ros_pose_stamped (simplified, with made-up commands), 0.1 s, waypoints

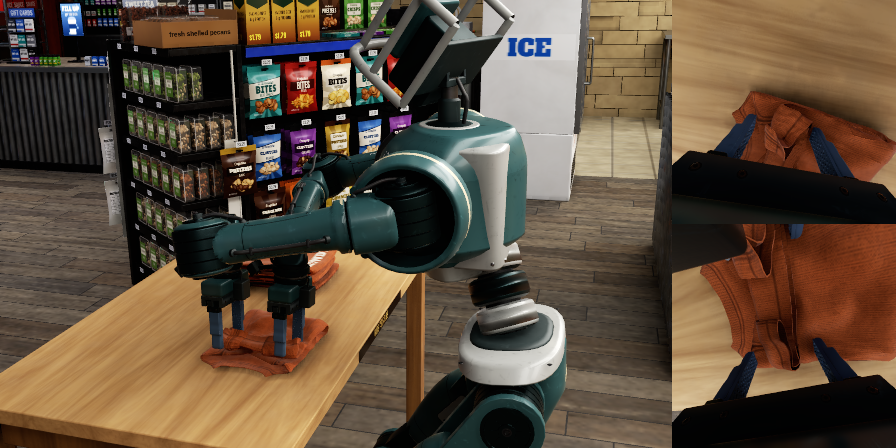R 320 41 33, 3 11 -99, -2 -99 -11, 76. L 446 41 33, -3 9 -100, -5 -99 -9, 73. Base. Camera -203 1334 688, 30 -91 -29, -95 -30 -2
right_pose: {position: {x: 0.3197, y: 0.0406, z: 0.0326}, orientation: {x: -0.998, y: 0.013, z: -0.013, w: 0.056}}
right_gripper: {position: 0.0762}
left_pose: {position: {x: 0.4458, y: 0.0415, z: 0.0332}, orientation: {x: -0.999, y: 0.022, z: 0.016, w: 0.046}}
left_gripper: {position: 0.0734}
base: {forward: 0.0000, left: 0.0000, turn_left: 0.000}

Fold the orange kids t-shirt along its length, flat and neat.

right_pose: {position: {x: 0.3209, y: 0.0639, z: 0.0324}, orientation: {x: -0.998, y: 0.013, z: -0.014, w: 0.057}}
left_pose: {position: {x: 0.4466, y: 0.0650, z: 0.0333}, orientation: {x: -0.999, y: 0.019, z: 0.015, w: 0.042}}
